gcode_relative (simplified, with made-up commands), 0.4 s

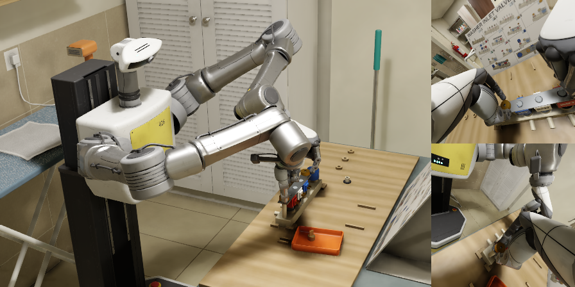R 596 -99 108, -2 2 -100, -39 92 3, 14, tips 15 29 134, 18 70 136, 7 48 68, -11 47 60. L 596 55 110, 3 2 -100, -95 -32 -4, 13, tips 15 -29 134, 17 -70 135, 7 -48 68, -12 -47 60. Base. Camera 1184 -1476 954, -45 79 -42, 88 47 -6

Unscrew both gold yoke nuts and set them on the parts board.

T1 G91 G1 X2.4 Y0.2 Z0.2 A-0.1 B-0.5 C-43.4 S16.4
T1 M100 (thumb) -0.2 -0.1 0.0
T1 M100 (index) 0.0 1.5 -0.2
T1 M100 (middle) 0.0 -1.0 5.0
T1 M100 (ring) 0.0 -2.1 4.0
T2 G91 G1 X-0.7 Y0.3 Z0.3 A0.2 B0.2 C-43.3 S17.0
T2 M100 (index) 0.1 -1.3 -0.6
T2 M100 (middle) 0.0 1.1 7.4
T2 M100 (ring) 1.0 3.3 7.4
